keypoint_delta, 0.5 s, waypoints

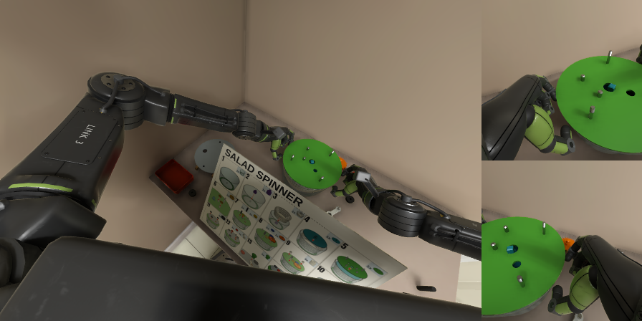R 312 520 265, -36 86 35, 63 -6 78, 29, tips 16 16 107, 16 77 108, 6 44 74, -10 40 66, -22 39 60. L 163 519 384, 40 88 -24, -64 7 -77, 29, tips 16 -16 107, 16 -77 108, 6 -44 74, -10 -40 66, -22 -39 60. Base. Head 9 56. Camera 611, 0 83 56, 100 0 0

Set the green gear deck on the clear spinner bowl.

R507500494503500504498501497t500500500i500500500m500500500r500500500l500500500 L492500507497500497503500504t500500500i500499499m500500500r500500500l501500499 B500500500
